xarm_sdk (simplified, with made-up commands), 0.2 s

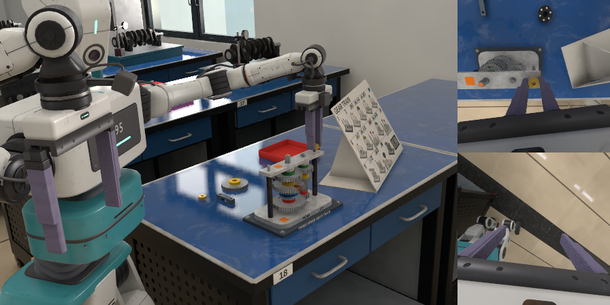R 332 -384 398, 0 0 -100, 0 -100 0, 128. L 462 549 193, 0 0 -100, 35 94 0, 24. Base. Camera 769 -944 731, -34 88 -34, 94 34 -6
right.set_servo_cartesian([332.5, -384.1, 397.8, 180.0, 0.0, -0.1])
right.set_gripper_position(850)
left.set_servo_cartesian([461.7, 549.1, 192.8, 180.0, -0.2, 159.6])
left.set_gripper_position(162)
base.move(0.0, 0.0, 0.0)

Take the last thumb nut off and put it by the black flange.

right.set_servo_cartesian([332.6, -384.5, 397.5, 180.0, 0.0, -0.1])
left.set_servo_cartesian([462.4, 547.8, 203.8, 180.1, 0.0, 159.2])
left.set_gripper_position(90)
base.move(-0.1, 0.0, 0.0)
